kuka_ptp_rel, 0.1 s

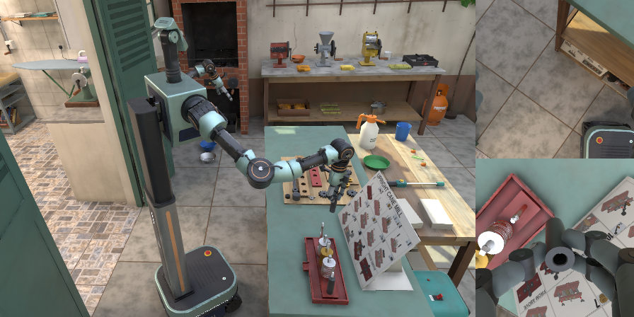R joints 20 59 75 57 -101 -27, 453 -610 238, 2 2 -100, 97 26 2, 12, tips 0 -14 144, 12 14 145, -12 16 146. L joints 13 63 102 -119 83 -79, 535 482 317, 44 0 -90, 0 -100 -1, 126, tips 0 75 145, 12 -74 147, -12 -74 147. Torso joints 880. Base. Camera -382 -1329 1100, 41 74 -53, 87 -50 -4

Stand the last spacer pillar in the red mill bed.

R: GRIP(0.0)
SET_base({forward -8.3, left -2.9, turn_left -1.06})
